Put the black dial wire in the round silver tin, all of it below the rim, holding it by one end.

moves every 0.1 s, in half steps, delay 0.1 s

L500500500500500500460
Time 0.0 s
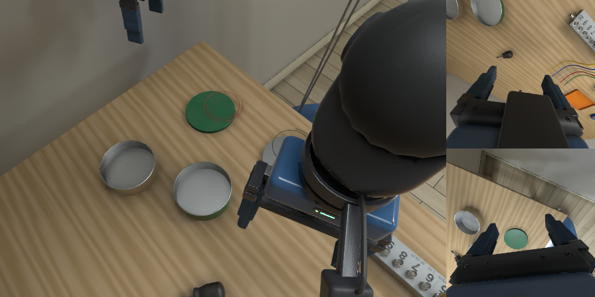C561 R459615386486599492525511596094e535570429 L516594275485599494592511462094e583564325

L498510517498494499460
L494528544496482500460
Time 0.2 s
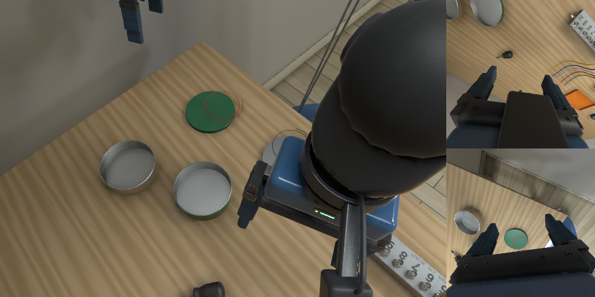C561 R459615386486599492525511596094e535570429 L516594275485599493592511463094e583564325

L491542567495474502460
L494548580492470503460
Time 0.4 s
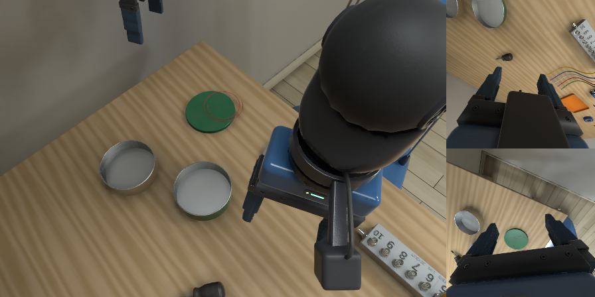C561 R458615386486599492525511596094e535570429 L515598281486599490595510471067e585565329

L499548582491470504460
L505548583492470507472
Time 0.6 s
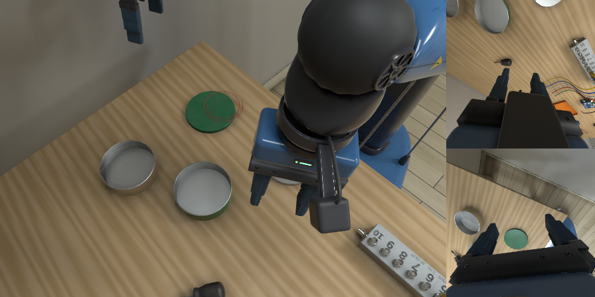C561 R458615386486599492525511596094e535570429 L515604290486598485598511482038e588568335

L511546581491468509500
L517542582490468511500
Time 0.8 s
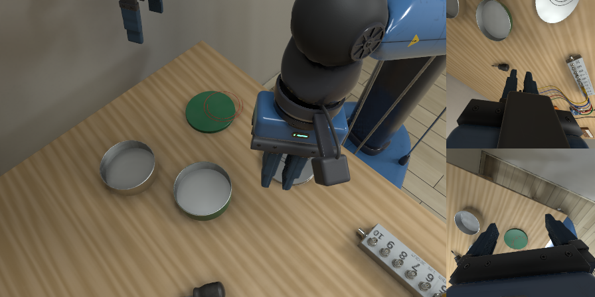C561 R458615386486599492525511596094e535570429 L515609299486597480599513493017e594570341

L522538580490470515500
L527534576491472518500
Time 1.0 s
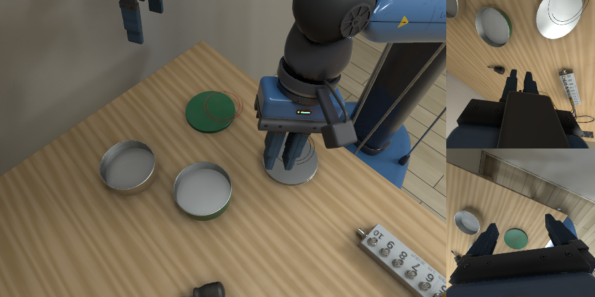C561 R459615386486599492525511596094e535570429 L517614309484595474598518504017e600572346

L530530573495474520500
L534526571496474522500
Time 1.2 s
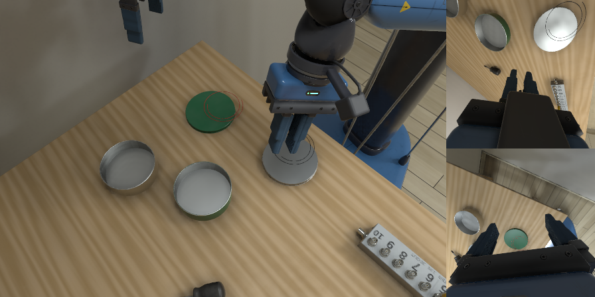C561 R459615386486599492525511596094e535570429 L521617317480593469596525514017e608573349

L539520564496476525500
L541516561498478526500
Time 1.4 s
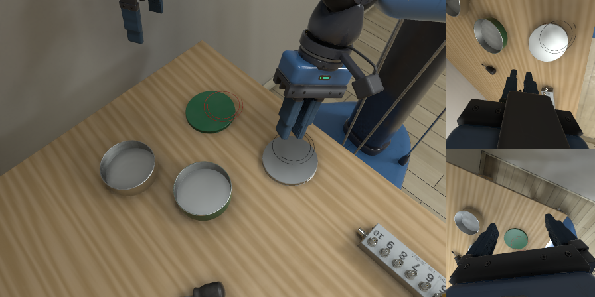C561 R459615386486599492525511596094e535570429 L525620325475590465591534523017e617574351

L542512555500480527500
L542508550501482530500
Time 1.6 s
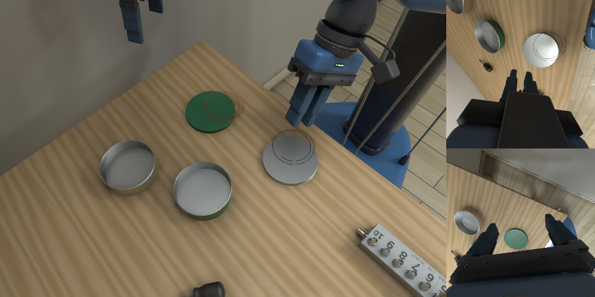C561 R459615386486599492525511596094e535570429 L529622331469587462585543530017e626573351

L544502546504486531500
L543496544509488531500
